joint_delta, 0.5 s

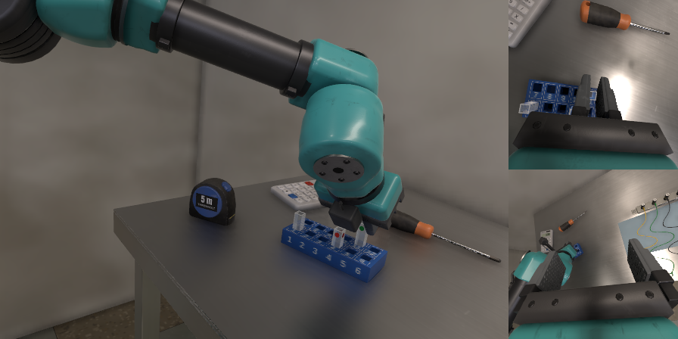R joints 2 14 102 -31 14 -153, 684 -392 345, 78 6 -63, -10 -97 -23, 94. L joints -28 76 39 119 -50 68, 832 -172 65, 69 16 -71, 23 -97 0, 12. Camera 383 -447 284, 61 73 -31, 78 -61 10

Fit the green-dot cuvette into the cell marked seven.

L507450561494510507497
